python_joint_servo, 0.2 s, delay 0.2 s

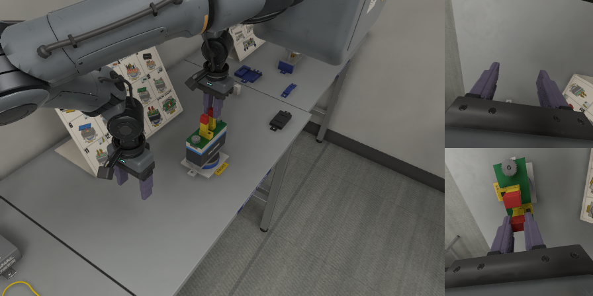R joints 75 6 -120 113 -66 -25 -73, 243 -22 193, 0 0 -100, 100 -2 0, 21. L joints 71 67 -123 124 -49 -32 48, 243 312 173, 0 0 -100, 100 0 0, 65. Torso joints 647. Base. Camera -190 706 858, 34 -64 -69, -84 -54 8
right.servo_j([1.317, 0.112, -2.092, 1.980, -1.154, -0.444, -1.278])
right.gripper.move(0.021)
left.servo_j([1.238, 1.163, -2.139, 2.169, -0.852, -0.566, 0.832])
left.gripper.move(0.065)
torso.move(0.647)
base.move(0.000, 0.000, 0.000)

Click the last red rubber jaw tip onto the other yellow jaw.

right.gripper.move(0.034)
